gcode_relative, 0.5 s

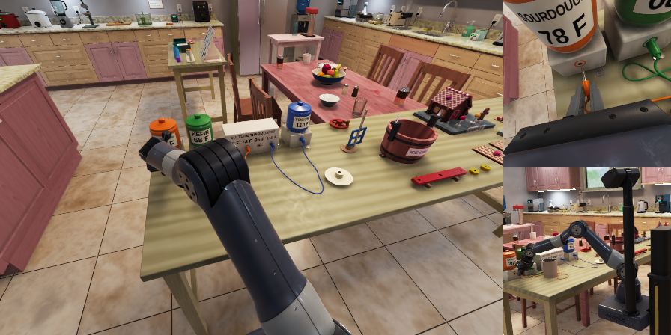R 723 277 54, 64 1 -77, 3 -100 1, 13. Base. Head -14 40. Camera 24 134 588, 74 -19 -64, -24 -97 0

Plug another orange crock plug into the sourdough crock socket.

G91 G1 X23.3 Y1.7 Z-0.7 A0.0 B0.0 C0.0 S9.2
